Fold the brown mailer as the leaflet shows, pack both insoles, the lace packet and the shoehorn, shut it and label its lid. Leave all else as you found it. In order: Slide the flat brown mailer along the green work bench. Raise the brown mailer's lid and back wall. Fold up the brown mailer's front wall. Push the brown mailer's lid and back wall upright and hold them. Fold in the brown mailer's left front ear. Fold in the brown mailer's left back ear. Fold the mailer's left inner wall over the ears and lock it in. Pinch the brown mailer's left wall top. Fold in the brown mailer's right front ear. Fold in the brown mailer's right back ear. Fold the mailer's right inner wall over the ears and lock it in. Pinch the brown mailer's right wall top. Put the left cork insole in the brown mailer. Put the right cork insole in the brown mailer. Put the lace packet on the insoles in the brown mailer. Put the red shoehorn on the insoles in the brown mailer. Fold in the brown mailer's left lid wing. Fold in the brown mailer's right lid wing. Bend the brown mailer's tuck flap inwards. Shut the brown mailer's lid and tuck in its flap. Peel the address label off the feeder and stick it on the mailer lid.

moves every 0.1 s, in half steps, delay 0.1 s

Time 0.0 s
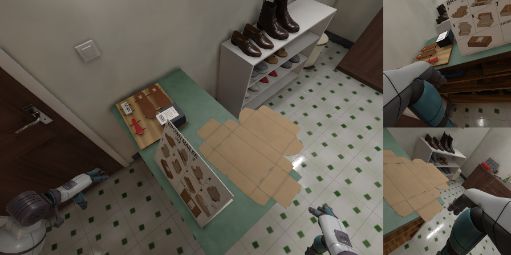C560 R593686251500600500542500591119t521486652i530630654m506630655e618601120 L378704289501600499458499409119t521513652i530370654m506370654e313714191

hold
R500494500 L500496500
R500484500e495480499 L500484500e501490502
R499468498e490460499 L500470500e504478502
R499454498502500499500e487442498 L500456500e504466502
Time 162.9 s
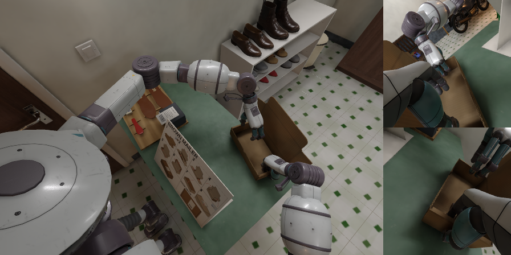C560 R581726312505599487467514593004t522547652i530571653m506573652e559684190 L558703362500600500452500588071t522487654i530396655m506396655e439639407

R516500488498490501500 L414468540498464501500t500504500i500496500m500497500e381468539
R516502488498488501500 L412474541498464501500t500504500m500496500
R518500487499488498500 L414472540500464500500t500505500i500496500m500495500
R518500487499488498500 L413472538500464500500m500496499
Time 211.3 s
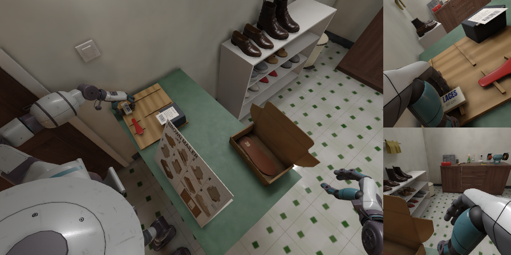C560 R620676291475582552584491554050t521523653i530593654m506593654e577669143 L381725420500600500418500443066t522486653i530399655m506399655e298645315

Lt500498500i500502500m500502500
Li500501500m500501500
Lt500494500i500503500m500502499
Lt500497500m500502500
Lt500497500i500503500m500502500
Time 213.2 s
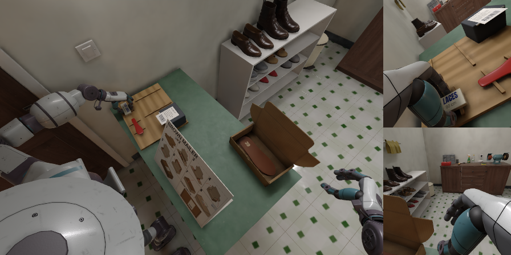C560 R620676291475582552584491554050t521523653i530593654m506593654e577669143 L381725420500600500418500443037t521473653i530417655m506415655e298645315

hold
Lt501487498i500509498m500505499
Lt501488498
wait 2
L500472500
L500442500e495490491
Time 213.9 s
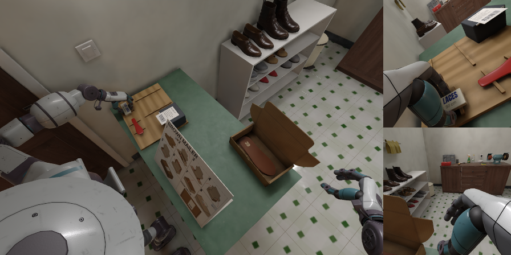C560 R620676291475582552584491554050t521523653i530593654m506593654e577669143 L381725420500600500418500443035t522472653i530418655m505416655e298645315

L500414500e494486490
L502404499e496488493
L519404496e498484501
L539422491498502501500e501482513
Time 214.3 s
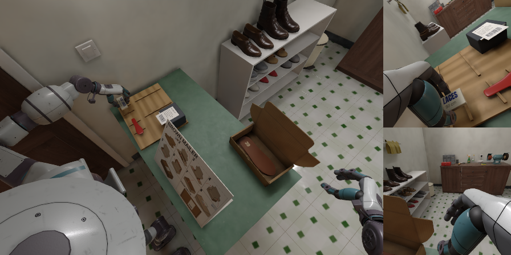C560 R620675291475582552584491554050t521523653i530593654m506593654e577670144 L381707420500600501418501443035t522472653i530418655m505416655e297642313

L571450486498504501500e509484530
L595474480499504498500e514488543
L611488475499504498500e518486550
L613490474500506500500e522486557
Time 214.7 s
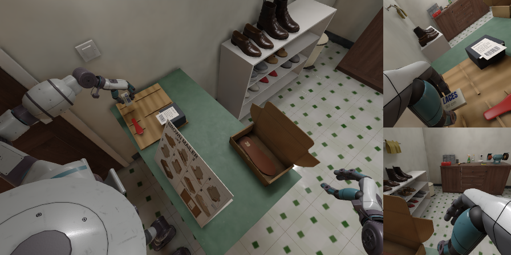C560 R620676291475582552584491554050t521523653i530593654m506593654e577670144 L396698416500600500417500445035t522472653i530418655m505416655e299639317

L613490474500506500500e529488564
L613490474500506500500e530492566
L613488474
L613488474501504497500
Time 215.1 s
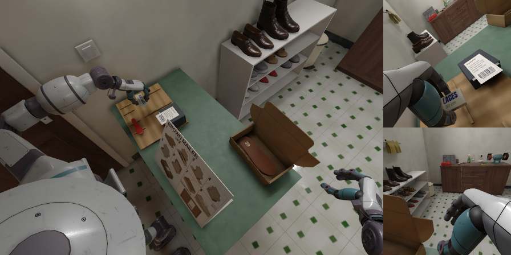C560 R620676291475582552584491554050t521523653i530593654m506593654e577670144 L419696411499600500415499448035t522472653i530418655m505416655e304637330

L612488473501506497500e543488572
L611490471499506498500e552492571
L611490471500506500500e557492576
L610492469e562488577
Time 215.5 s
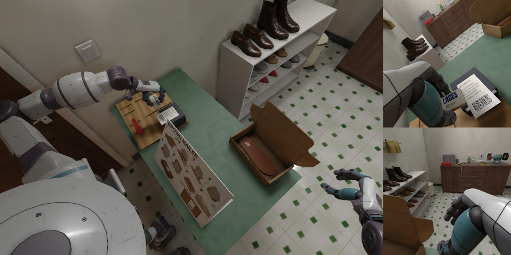C560 R620676291475582552584491554050t521523653i530593654m506593654e577670144 L441694406500600500413500451035t522472653i530418655m505416655e313634344

L609494465502504499500e565486573
L608496463501506497500e571486572
L607498457e574486570
L603502455500506500500
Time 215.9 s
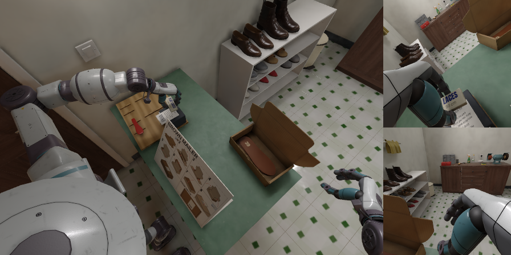C560 R620676291475582552584491554050t521523653i530593654m506593654e577670144 L463693399500600500411500454035t522472653i530418655m505416655e326631360

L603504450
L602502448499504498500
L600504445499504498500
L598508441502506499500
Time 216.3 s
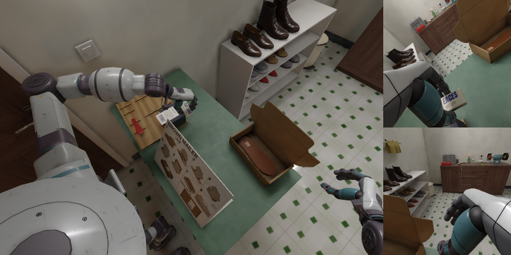C560 R620676291475582552584491554050t521523653i530593654m506593654e577670144 L484693389500600500410500456035t522472653i530418655m505416655e343629374

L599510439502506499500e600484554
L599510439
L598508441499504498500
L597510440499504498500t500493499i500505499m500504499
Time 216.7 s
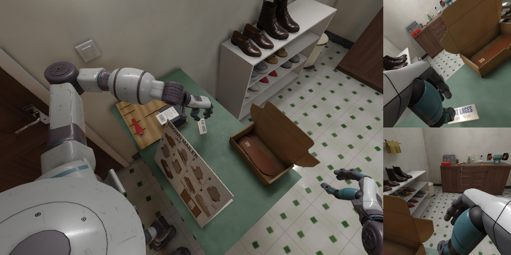C560 R620676291476582552584491554050t521523653i530593654m506593654e577670144 L504695377500600500409500459020t522462652i530425653m506419654e363626385

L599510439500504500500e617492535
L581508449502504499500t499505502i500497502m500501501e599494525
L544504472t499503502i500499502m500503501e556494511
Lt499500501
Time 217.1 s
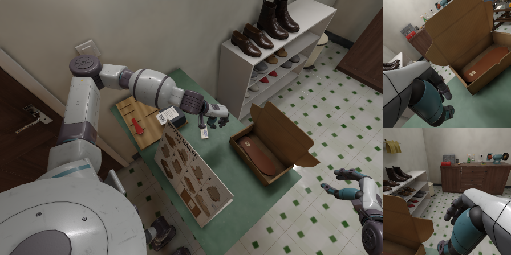C560 R620676291475582552584491554050t521523653i530593654m506593654e577670144 L522697366499600500408500462017t522461652i530426654m505422654e386625392

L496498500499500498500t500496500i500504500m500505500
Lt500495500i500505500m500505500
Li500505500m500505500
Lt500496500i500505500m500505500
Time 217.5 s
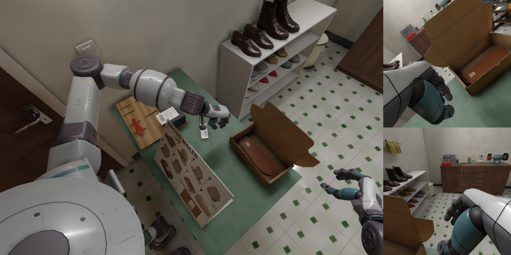C560 R619675291476582552584491554050t521523653i530593654m506593654e577670144 L521697366500600500408500462009t522458653i530430655m506428654e388625392

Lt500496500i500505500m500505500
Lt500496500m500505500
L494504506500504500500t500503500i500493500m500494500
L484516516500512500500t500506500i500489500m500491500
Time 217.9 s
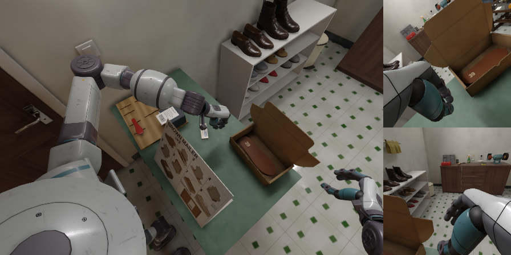C560 R620676291475582552584491554050t521523653i530593654m506593654e577670144 L522697366500600500408500462000t522454653i530435655m505434654e388625392

L473528525500518500500t500501500i500495500m500496500
L467532531500520500500t500502500i500497500m500498500
L467530531500522500500t500502500i500498500m500497500
L469530530500522500500t500507500i500493500m500493500
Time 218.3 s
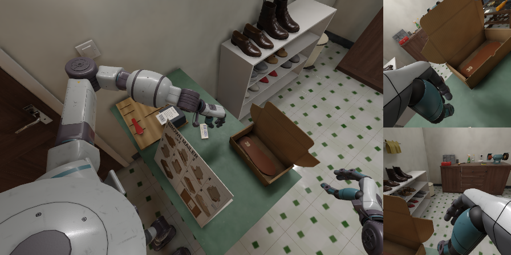C560 R620676291475582552584491554050t521523653i530593654m506593654e577670144 L516702371500600500404500473011t522458653i530427655m505427654e381626390

L470530527500520500500t500502500i500498500m500498500
L471530526500520500500t500504500i500496500m500497500
L472530524500518500500i500498500
L476530519500514500500t500506500i500494500m500494500
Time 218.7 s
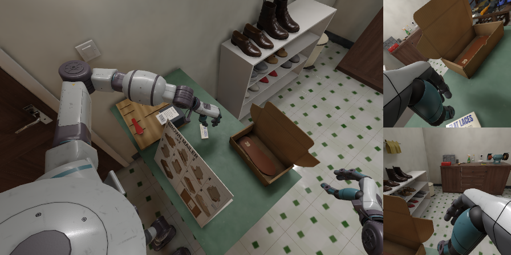C560 R620676291475582552584491554050t521523653i530593654m506593654e577670144 L510708376500600501401500488021t522463653i530421655m505422654e374628388

L480530510498508501500t500508500i500492500m500492500
L485528502500504500500t500510500i500490500m500490500e489500497
L486528499t500511500i500490500m500489500
L488526496t500511500i500490500m500489500
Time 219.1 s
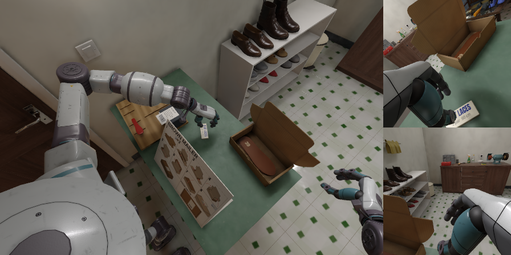C560 R620676291475582552584491554050t521523653i530593654m506593654e577670144 L507714378500600500400500494040t521472653i530411655m505411654e371629387

L488530496t500511500i500489500m500489500
L490532494t500508500i500492500
L491536496
L492542495
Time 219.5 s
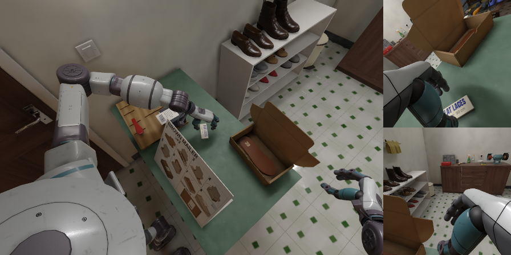C560 R620676291475582552584491554050t521523653i530593654m506593654e577670144 L504720377500600500400500493065t521484653i530399655m505399654e369630387

L495536496
L499520498
hold
L500500500
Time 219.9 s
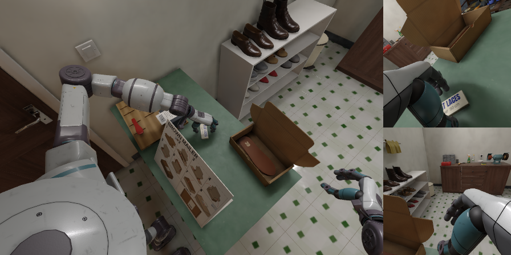C560 R620676291475582552584491554050t521523653i530593654m506593654e577670144 L504726376500600500400500493066t521485653i530399655m505399654e370632387

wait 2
L498504501
L500510500
L500512500
L500512500
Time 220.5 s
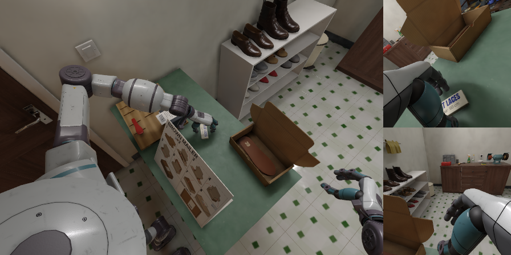C560 R620676291475582552584491554050t521523653i530593654m506593654e577670144 L503727376500600500400500493066t521485653i530399655m505399654e370633387

L500512500
L500512500
L500508500
L500500500i500499500
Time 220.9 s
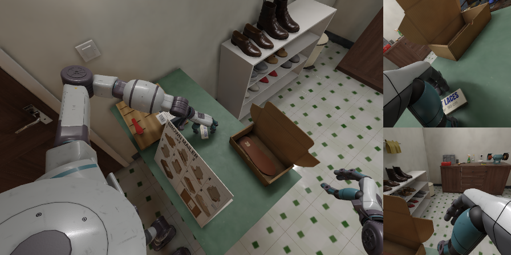C560 R620676291475582552584491554050t521523653i530593654m506593654e577670144 L504729376500600500400500493066t521486653i530399655m505399654e371633387

hold
hold
hold
hold
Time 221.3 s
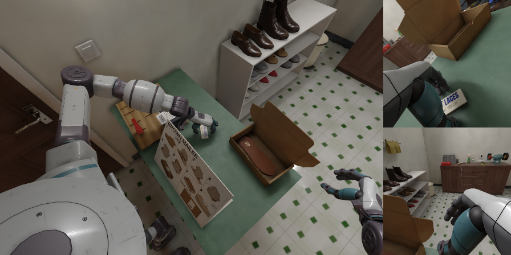C560 R620676291475582552584491554050t521523653i530593654m506593654e577670144 L504729376500600500400500493067t521486653i530398655m505399654e371633387

hold
L498500501t500496500i500503500m500503500
Lt500495500i500505500m500505500
Lt500495500i500505500
Lt500496500i500505500m500505500
Lt500496500i500505500m500505500
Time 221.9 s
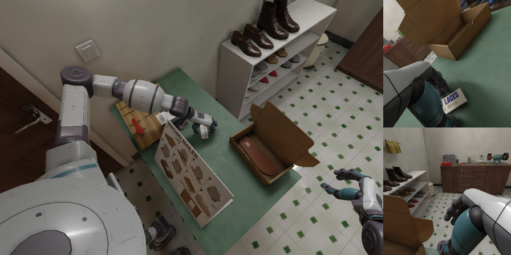C560 R620676291475582552584491554050t521523653i530593654m506593654e577670144 L503729376500600500400500493059t521482653i530403655m505403654e370633387

Lt500496500i500505500m500505500
Lt500496500i500505500m500505500
Lt500496500i500505500m500505500
Lt500496500i500505500m500505500
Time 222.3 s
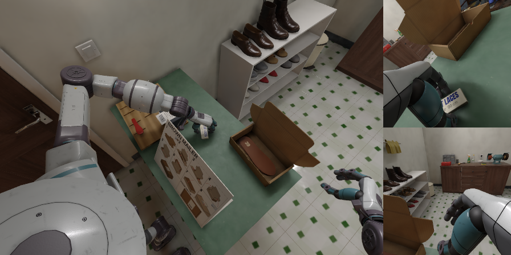C560 R620676291475582552584491554050t521523653i530593654m506593654e577670144 L503729376500600500400500493049t521478653i530409655m505409654e371633387

Lt500496500i500505500m500505500
Lt500496500i500505500m500505500
Lt500495500i500505500m500505500
Lt500499500i500506500m500505500
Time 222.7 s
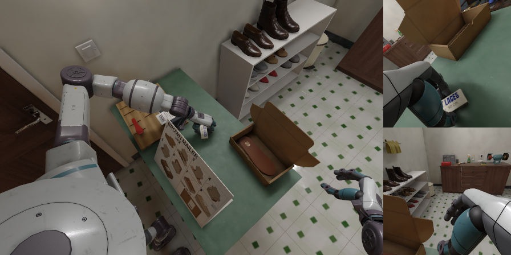C560 R620676291475582552584491554050t521523653i530593654m506593654e577670144 L503729376500600500400500493039t521474653i530415655m505415654e371633387

Lt500497499i500502499m500500499
Lt500491498i500504498m500501499
Lt501484497i500507498m501502499
Li500508498m501504499
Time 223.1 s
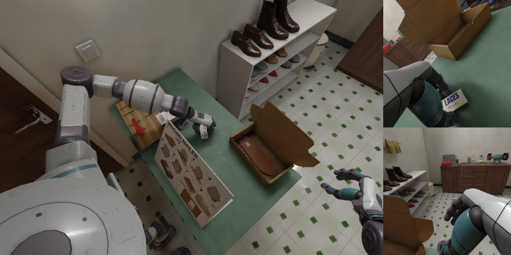C560 R620676291475582552584491554050t521523653i530593654m506593654e577670144 L503729376500600500400500493036t521473653i530417654m505417654e371633387

Lt501486498i500509498m500505499
hold
hold
hold
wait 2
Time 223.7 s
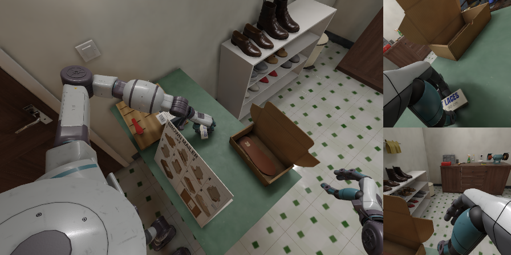C560 R620676291475582552584491554050t521523653i530593654m506593654e577670144 L503729376500600500400500493035t521472653i530417654m505417655e371633387

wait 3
L503486501
L504470502
L511452503
L516444504
L525432503
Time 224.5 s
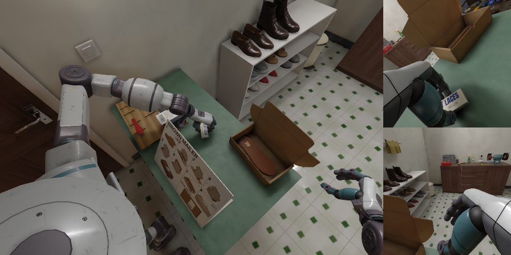C560 R620676291475582552584491554050t521523653i530593654m506593654e577670144 L504724377500600500400500493035t521472653i530417654m505417655e370632387

L530428503
L538432498498498501500e527478510
L543442490498496501500e538478512
L553458480500492500500
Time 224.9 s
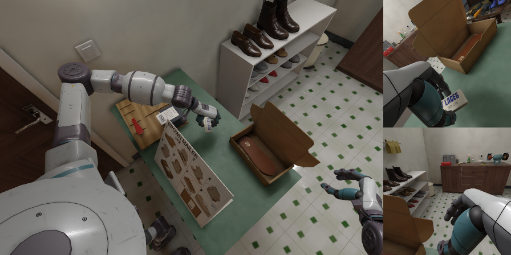C560 R620676291475582552584491554050t521523653i530593654m506593654e577670144 L510710377500600500400500493035t521472653i530417654m505417655e373629388

L559472470500490500500
L567486460500488500500
L571494455500486500500
L573498451500486500500e588496515
